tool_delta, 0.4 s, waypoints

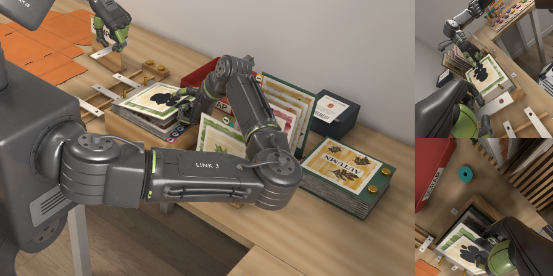R -22 726 1067, -78 29 55, 23 96 -17, 15, tips 15 31 124, 24 60 126, 6 61 125, -10 40 66, -22 39 60. L -203 667 1201, 1 100 0, -80 1 60, 9, tips 18 -30 107, 18 -62 108, 7 -45 63, -10 -43 56, -22 -42 51. Base. Camera 1632, 4 62 79, 100 -7 0

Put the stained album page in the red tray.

R500505501512500499486t500506500i500491500m500490500r500500500l501500500 L500500500500500500491t500494497i501508496m500500500r500501500l500500500 B500500500
